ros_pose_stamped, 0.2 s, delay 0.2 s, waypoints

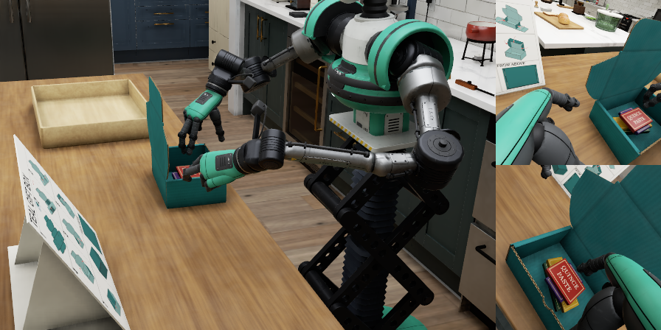R 470 -36 964, -4 -3 -100, 91 41 -5, 96, tips 15 -12 123, 23 103 125, 6 106 125, -10 40 66, -21 39 60. L 508 212 986, -15 -73 -67, -98 21 0, 96, tips 15 12 123, 24 -104 125, 6 -106 125, -10 -40 66, -22 -40 59. Base. Camera 844 1466 1552, -29 -88 -39, -95 30 2
right_pose: {position: {x: 0.4704, y: -0.0361, z: 0.9635}, orientation: {x: -0.543, y: -0.839, z: 0.024, w: 0.010}}
right_gripper: {position: 0.0960}
right_thumb: {thumb_x: 0.0146, thumb_y: -0.0118, thumb_z: 0.1231}
right_index: {index_x: 0.0234, index_y: 0.1029, index_z: 0.1253}
right_middle: {middle_x: 0.0063, middle_y: 0.1063, middle_z: 0.1254}
right_ring: {ring_x: -0.0099, ring_y: 0.0403, ring_z: 0.0658}
right_little: {little_x: -0.0211, little_y: 0.0388, little_z: 0.0596}
left_pose: {position: {x: 0.5080, y: 0.2122, z: 0.9858}, orientation: {x: 0.574, y: -0.709, z: 0.257, w: 0.317}}
left_gripper: {position: 0.0960}
left_thumb: {thumb_x: 0.0147, thumb_y: 0.0120, thumb_z: 0.1228}
left_index: {index_x: 0.0235, index_y: -0.1037, index_z: 0.1250}
left_middle: {middle_x: 0.0061, middle_y: -0.1058, middle_z: 0.1253}
left_ring: {ring_x: -0.0097, ring_y: -0.0401, ring_z: 0.0659}
left_little: {little_x: -0.0216, little_y: -0.0395, little_z: 0.0592}
base: {forward: 0.0000, left: 0.0000, turn_left: 0.000}

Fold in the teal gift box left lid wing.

right_pose: {position: {x: 0.4702, y: -0.0370, z: 0.9050}, orientation: {x: -0.544, y: -0.839, z: 0.023, w: 0.010}}
right_thumb: {thumb_x: 0.0146, thumb_y: -0.0119, thumb_z: 0.1234}
right_index: {index_x: 0.0235, index_y: 0.1055, index_z: 0.1245}
right_middle: {middle_x: 0.0063, middle_y: 0.1065, middle_z: 0.1253}
right_ring: {ring_x: -0.0100, ring_y: 0.0396, ring_z: 0.0653}
right_little: {little_x: -0.0209, little_y: 0.0388, little_z: 0.0596}
left_pose: {position: {x: 0.5749, y: 0.1908, z: 0.9734}, orientation: {x: 0.577, y: -0.635, z: 0.344, w: 0.380}}
left_thumb: {thumb_x: 0.0148, thumb_y: 0.0122, thumb_z: 0.1236}
left_index: {index_x: 0.0238, index_y: -0.1061, index_z: 0.1243}
left_middle: {middle_x: 0.0061, middle_y: -0.1060, middle_z: 0.1252}
left_ring: {ring_x: -0.0097, ring_y: -0.0402, ring_z: 0.0660}
left_little: {little_x: -0.0215, little_y: -0.0395, little_z: 0.0593}
base: {forward: 0.0001, left: 0.0004, turn_left: 0.000}
